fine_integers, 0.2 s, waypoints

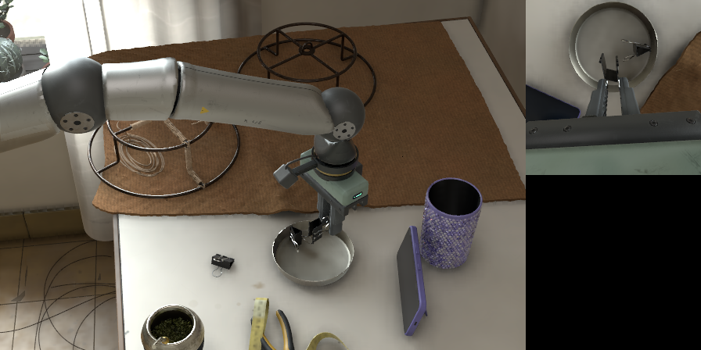R 746 -4 69, -1 0 -100, -48 88 0, 15. Camera 542 -939 1090, 7 72 -69, 99 -11 -1
74627,-353,6903,7793,-30387,-53,1548

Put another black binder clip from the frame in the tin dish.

74558,-425,6640,7772,-30396,-31,0
